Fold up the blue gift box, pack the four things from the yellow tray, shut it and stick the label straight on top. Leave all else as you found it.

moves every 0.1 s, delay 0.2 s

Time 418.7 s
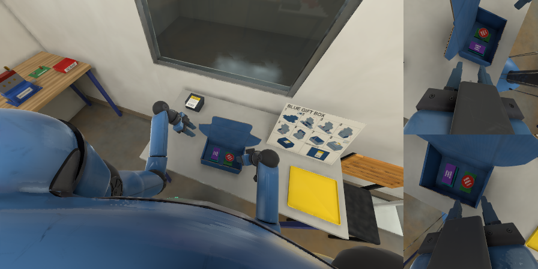C559 R555684325481590538595506531042e553652227 L489675361561579495492500400039e451648287 E517559

R523476510502483503500 L502492513500504500500
R525476514502483503500 L504494513500504500500
R528478518502482504500 L505495513500504500500
R529481521503482504497 L505496513500504501500
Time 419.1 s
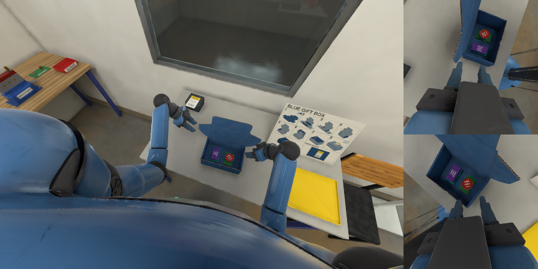C559 R565674330468588535583509555042e558651240 L490672367561579491485501401039e452645295 E517559

R529486524503483503500 L507497513500504501500
R527491526503483502500 L508498512500505501500
R522498526505483502497 L508500510500505500500
R517504524506484501500 L508501508500504500500
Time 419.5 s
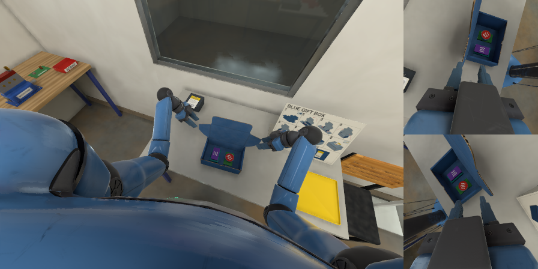C559 R577667340454584528564510576039e569646258 L493670373559579487478500402039e453642303 E517559

R510506518506484500500 L507503506500504501500
R505507511506484500500 L506503504500503501500
R499509507505484501500 L505503502500503500500
R496510505504486501500 L504503501
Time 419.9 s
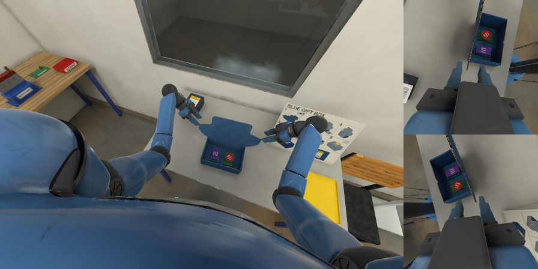C559 R583670348446581522543504590039e576640267 L496672376558580483472500404039e455639307 E517559

R497506503503492501500
hold
hold
hold
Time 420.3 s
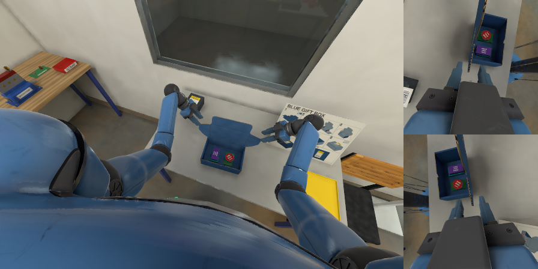C559 R582673350442580518530500595039e577638270 L497672376558580482471500404039e455639308 E517559

hold
hold
R492509502500499500496 L506510497500501501496
R485518504500499499485 L512519495500501501485
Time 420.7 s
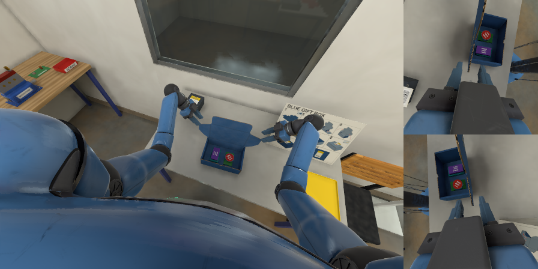C559 R581673350442580518530500595039e577638270 L497673376558580482471500404039e455639308 E517559

R485520504 L513519495
R488516503 L510515496
R493508501 L506508498
R497502500 L502502499
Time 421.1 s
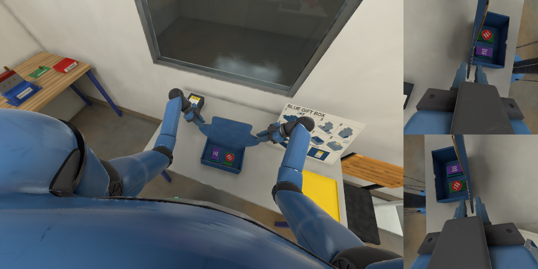C559 R575681352443580517529500596024e574639270 L502681374557580481470499405024e457640306 E517559

hold
R500499500500500500476 L500500500501500500476
hold
hold
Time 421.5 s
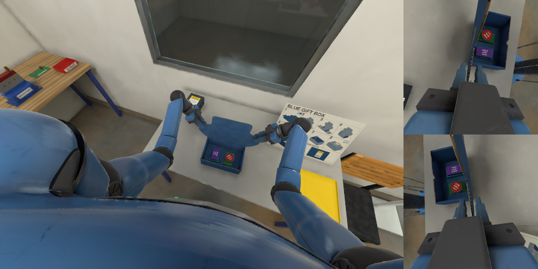C559 R575681352443580517529500596024e574640270 L503681374557580482470500405024e457640306 E517559

hold
hold
hold
R500500499500502500500 L500499499500498500500
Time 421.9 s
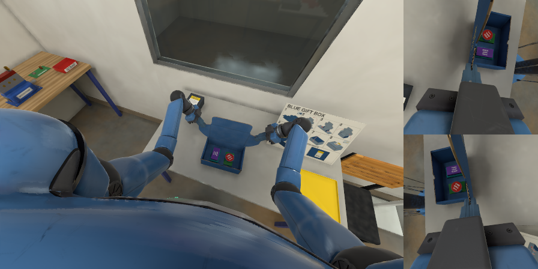C559 R575681352443580517529500596003e574640270 L503681374557580482470500405002e457640306 E517559

R499500497500508500500 L499499497500492499500
R498500494501514500500 L498500494501487499500
R497500492501516500500 L498499492501484499500
R497500492501517500500 L499499492501483499500
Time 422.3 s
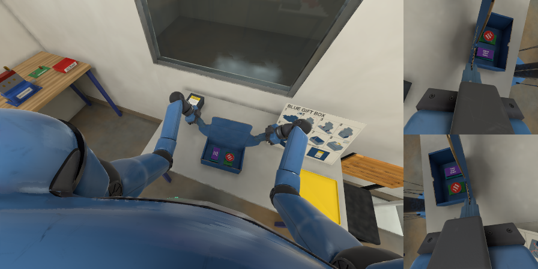C559 R574681350445580524540499592002e571642265 L502681373559580489481501402002e456643300 E517559

R497500493501517500500 L500499493501483499500
R497501494501517500500 L500500493501483499500
R496501495501517500500 L500500493501482499500
R496501495501517500500 L500500493501482499500
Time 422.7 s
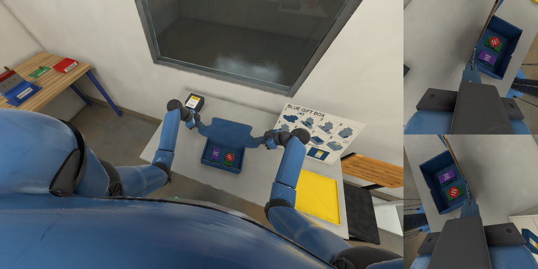C559 R573681347455579541564497576003e566648254 L502681369560580508510503401002e455648288 E517559

R495501494501517500500 L501500493501483499500
R495501494501518500500 L501500493501483499500
R495501495501517501500 L502501493501483499500
R495501495501517501500 L502501493501483499500
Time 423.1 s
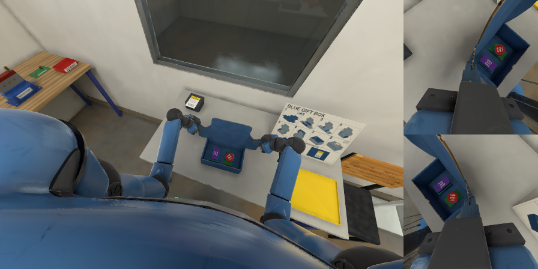C559 R571681346466578552581496559003e560651243 L502681367557579523533504406002e454651276 E517559

R494502496502517500500 L502501493501483498500
R494502496502517500500 L503501494501484498500
R494502496501517501500 L503501494501484499500
R494502497501516501500 L503501494501483499500
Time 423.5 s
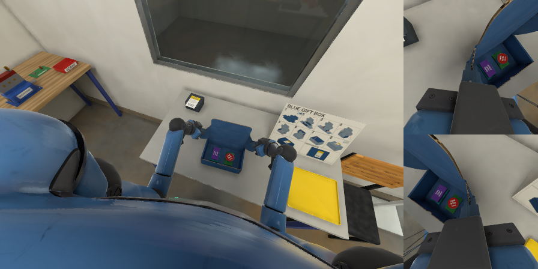C559 R569681344480576562593495536003e555652233 L503682364551577539556504417002e452652266 E517559

R494502497501516501500 L503501494501483498500
R494502497501516501500 L504501494501484498500
R494502498501517501500 L504501495501484498500
R493502498501517502500 L504501495501483498500
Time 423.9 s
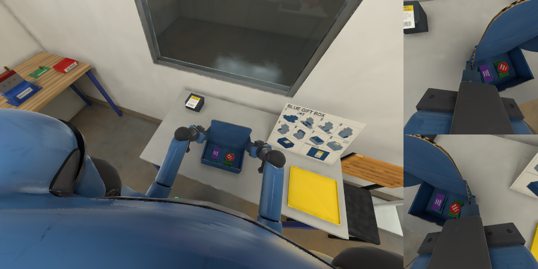C559 R566682342496574567599496511003e553652226 L505682361541574553576504435002e449652258 E517559

R493502498501516502500 L505501495500483498500
R494502499502516502500 L505501496500484497500
R494502499502516502500 L505501496501484497500
R493502499502516502500 L505501496501484498500
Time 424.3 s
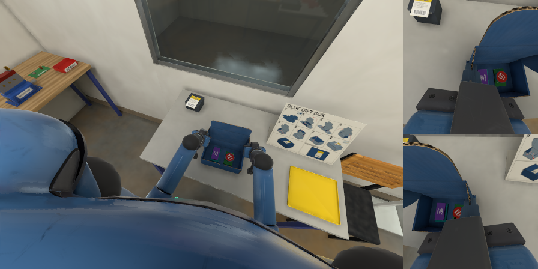C559 R563682342512572568599498485003e553652223 L507682359529572563590502457002e447652256 E517559

R494503498504514501500 L504502495503486497500
R494504495507511500500 L502503493506490496500
R495507490510506498500 L499506489510494495500
R496510486514502497500 L496509486513498495500
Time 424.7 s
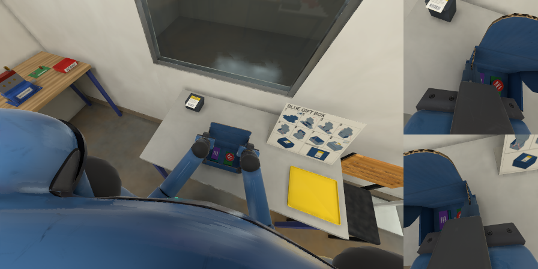C559 R561683340526567570593501464003e554652220 L508683357518567572597499477002e445652254 E517559

R496512484516500496500 L495511485516500495500
R496513485515500495500 L494512485516500496500
R497514486515500495500 L495513487516500496500
R498515488515500496500 L496514489515500495500
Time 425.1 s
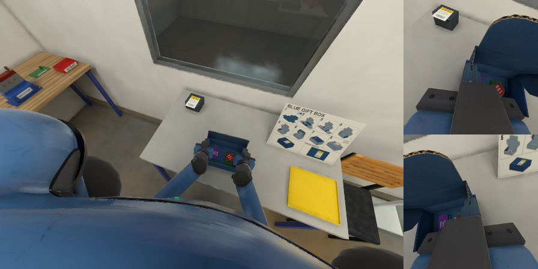C559 R559687335531547583593503463003e558650210 L507688351521547586597497478002e436650248 E517559

R498513491512500497500 L497512491512500496500
R499510493509500497500 L497509493509500497500
R499509494507500497500 L497508495508500498500
R499510494508500497500 L498508495508500498500
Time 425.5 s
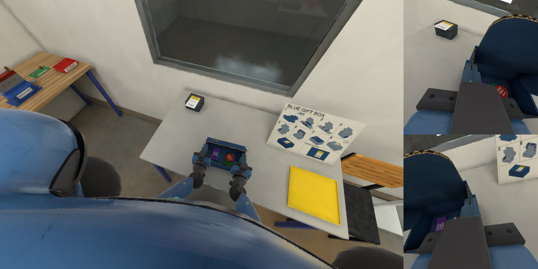C559 R557692331533528590594504465003e561649206 L505693347524528593597496476002e432649246 E517559

R500513493510500497500 L497512494511500497500
R500516492513500496500 L497515493514501497500
R500518493515500495500 L497517494515501496500
R499517494514500495514 L498516495514500496514
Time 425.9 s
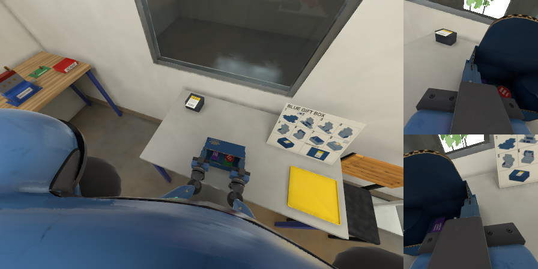C559 R557698328533509594594504467003e561650209 L504698344526509596597497474002e433650249 E517559

R500511497508500497500 L499510497508500497500
R500504499502500500500
hold
hold
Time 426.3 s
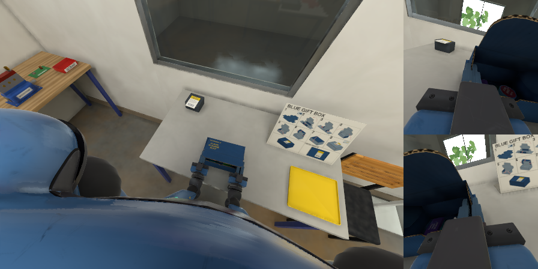C559 R556702326532494595595504468017e558651216 L503702342527494596596496473006e439651253 E517559

L500500500500500500500
hold
hold
hold
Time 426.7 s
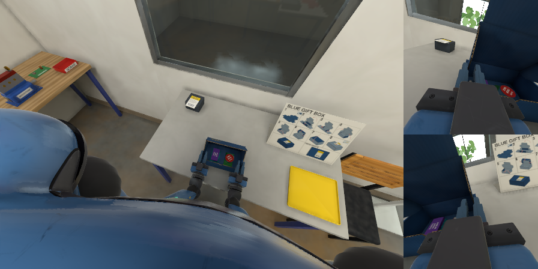C559 R556702326532495595595504468017e559651216 L504702342527495596596496473016e439651253 E517559

hold
hold
hold
R496501487 L499500496
R492501475499500499508 L498500491
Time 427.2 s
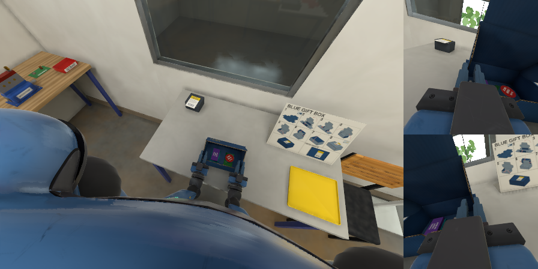C559 R556702326532495595595504468017e559651216 L504702342527495596596496473016e439651253 E517559

R492500477494499495500 L497500489
R495498484490499491516 L497500489
R496492486488498489500 L497500488
R495486486488497488523 L497501489500500500497
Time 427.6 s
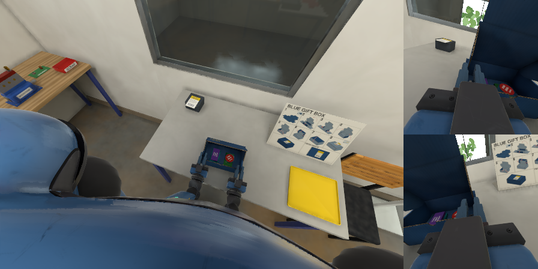C559 R553702318531500595595497469017e565649209 L503702339527495596596496473016e436650253 E517559

R495478485489495487500 L497501491498501501500
R495471486490494486508 L497500491496501502494
R496466489491494486500 L497500493495501502500
R497463492491495486508 L497500495495501502500
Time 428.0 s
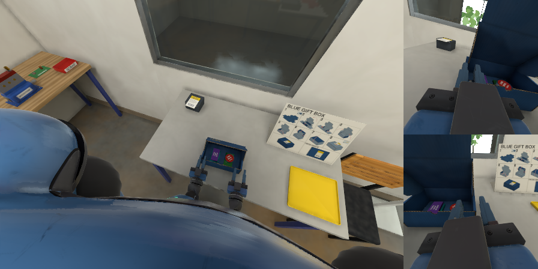C559 R551695311527511596594474476047e575644198 L501703334527497596596496472010e432650252 E517559

R497461496492495485500 L496500497495501503500
R497459500492495485509 L497499498495502503497
R497460504492496485500 L497499498494502502500
R497461507493496484505 L497499499494501502495
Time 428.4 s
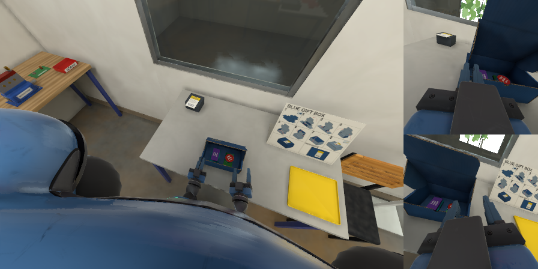C559 R550678308523519595587452489063e581639191 L500703332529506596596498471004e426648250 E517559

R496463511493496484500 L497499500495501503500
R495464514492497484500 L498499500495501503500
R494467518492497484500 L497500500494500503500
R494470521491497484500 L498500502494500503500
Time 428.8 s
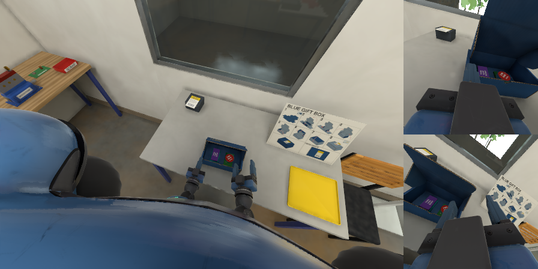C559 R548661312522526594574433501070e578640191 L499702332531515594595499469000e423646247 E517559

R494474525491497485500 L498500503495501503500
R493479528490497486500 L497500503495501503500
R492484531489496486500 L497500504494500502500
R491490534489495487500 L497499506494500502500
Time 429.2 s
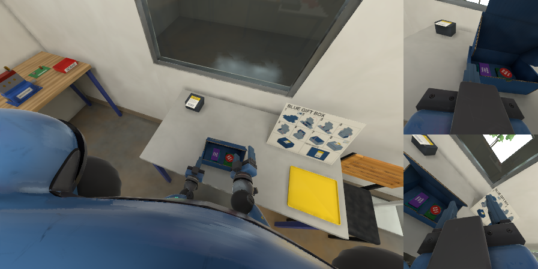C559 R545649322525533591557419514070e568647203 L498703332530524592595501468000e422645243 E517559

R490497535489494488500 L497500507494501503500
R488501533488494489500 L498501507494502502500
R486505530488493489500 L499501505495502501500
R485507525488493489500 L500501502495503501500
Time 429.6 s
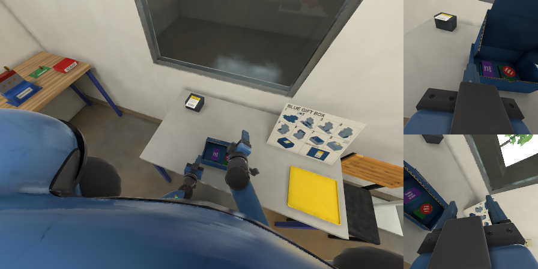C559 R541645337525544586539414533070e556652222 L496703335530534589595502467000e423645239 E517559

R488507516488493490500 L501501500496503501500
R492505508490493492500 L501500500498503500500
R497502503494496495500 L501499500499502500500
R499500500
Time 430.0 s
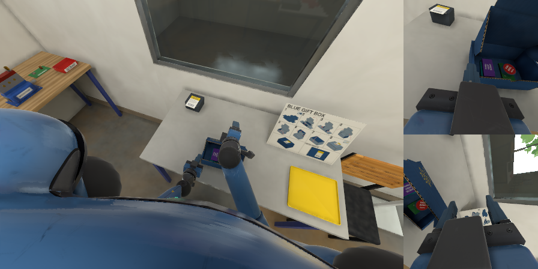C559 R536648346524555580520417552070e551652235 L497703336533540585593501463000e425645236 E517559

hold
hold
R500503499 L507504506
R500506498 L513507511500499500500
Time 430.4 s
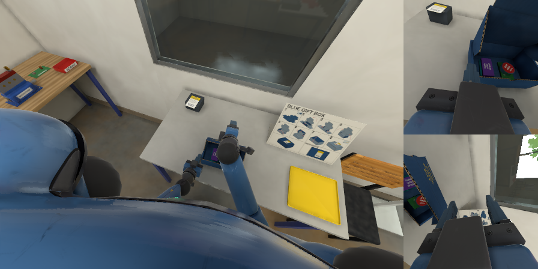C559 R535649347524558578517418555070e550652236 L497703336534541585593500462000e425645236 E517559

R500508497500499500500 L512508510
R500508497 L508509506
R500508497 L504509503
R500508496 L501509500
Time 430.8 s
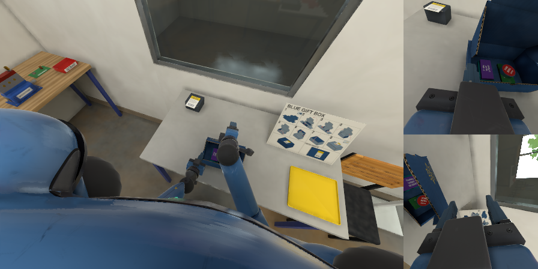C559 R535652346523558578516418555070e551652234 L501706340534541585593500463000e429647241 E517559

R498511491499499500500 L499510499
R496514487498499500500
R495516485498500501500
R495517485497500501500
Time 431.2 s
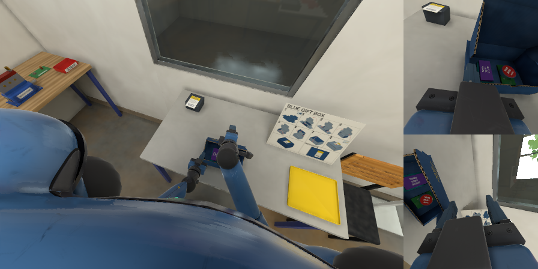C559 R535656343523558578516419556070e553652230 L502707341534539586593500463000e431648243 E517559

R496517485494500502500
R496518486491500502500
R496520488488500503500
R497522490485500504500
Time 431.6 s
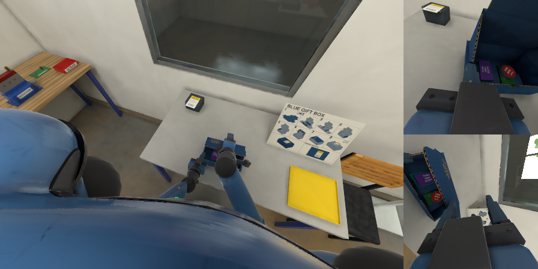C559 R532664335521565573518424563070e555652226 L502707341534539586593501463000e430648243 E517559

R497524492484500505500
R498527495483500504500
R500527499484500504500
R501526501485500504497 L497507500
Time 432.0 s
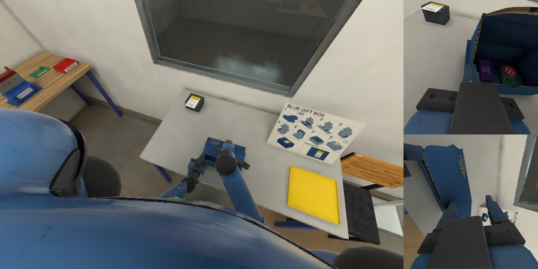C559 R531674331516581557523441577069e553652230 L502707341534539586593501463000e430648243 E517559

R501525503485500504500
R501523504486500504489
R501520505489500503500
R501517506495500501487
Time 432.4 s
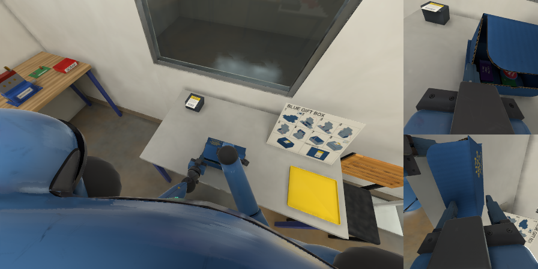C559 R531683332511591540526458587069e550652238 L502707341534539586593500463000e430648242 E517559

R502513507504500498500
R502511507512500496496
R502509506515500496500
R502508505515500495496
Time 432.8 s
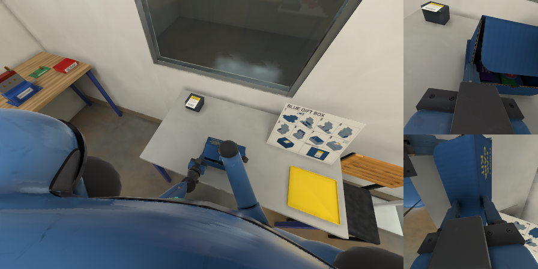C559 R532688334512591540526459587054e551652236 L502707341534539586593500463000e430648243 E517559

R501507505516500495500
R501506505516499495496
R501505505514499495500
R501505504512500496500
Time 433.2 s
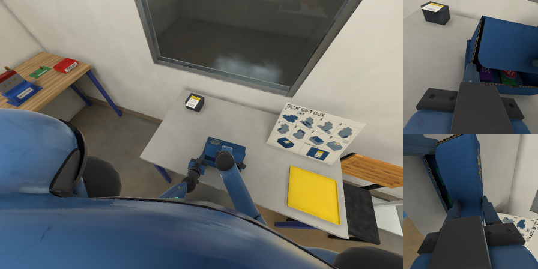C559 R532690336518577561522437574049e555652227 L502707341534539586593500463000e430648243 E517559

R501504503508500498500
hold
hold
L496503498499500500500
